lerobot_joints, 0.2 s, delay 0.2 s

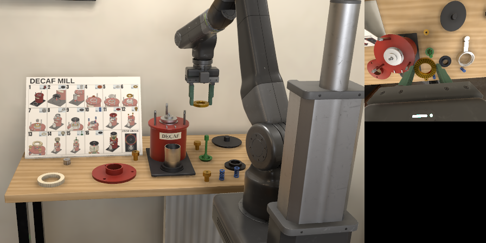R joints -17 33 81 0 66 18, 559 82 222, 0 -1 -100, -1 -100 1, 56. Torso joints 491. Base. Camera -926 435 652, 93 -18 -32, -18 -98 3
{"j1.pos": -16.9, "j2.pos": 33.0, "j3.pos": 81.3, "j4.pos": -0.4, "j5.pos": 65.7, "j6.pos": 17.9, "grip.pos": 51, "t1.pos": 490.8, "forward.pos": 0.0, "left.pos": 0.0, "turn_left.pos": 0.0}

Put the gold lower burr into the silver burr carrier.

{"j1.pos": -25.3, "j2.pos": 37.6, "j3.pos": 73.6, "j4.pos": -0.1, "j5.pos": 68.7, "j6.pos": 26.2, "grip.pos": 45, "t1.pos": 490.8, "forward.pos": 0.1, "left.pos": 0.0, "turn_left.pos": 0.0}
